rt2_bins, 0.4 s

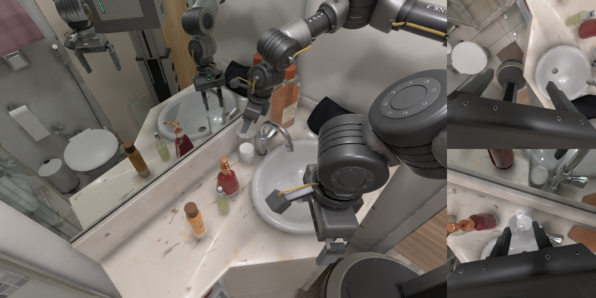R 636 -447 195, 30 -8 -95, -26 -96 0, 45. L 527 -27 323, 0 0 -100, 0 -100 0, 110. Camera 655 154 760, 8 -66 -75, -100 -1 -9

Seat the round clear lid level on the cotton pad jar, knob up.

0 120 130 145 128 128 128 135 128 128 128 128 128 128 0
